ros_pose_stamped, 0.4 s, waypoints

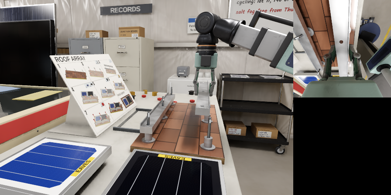R 88 513 1019, 0 1 -100, 33 -94 -1, 36. Base. Camera -613 271 1157, 80 56 -22, 57 -82 0
pose: {position: {x: 0.0876, y: 0.5129, z: 1.0189}, orientation: {x: -0.986, y: -0.168, z: 0.001, w: 0.005}}
gripper: {position: 0.0359}
base: {forward: 0.0000, left: 0.0000, turn_left: 0.000}

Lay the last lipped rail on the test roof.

pose: {position: {x: 0.0950, y: 0.4935, z: 1.0164}, orientation: {x: -0.986, y: -0.168, z: 0.003, w: 0.013}}
gripper: {position: 0.0261}
base: {forward: -0.0002, left: 0.0000, turn_left: 0.000}
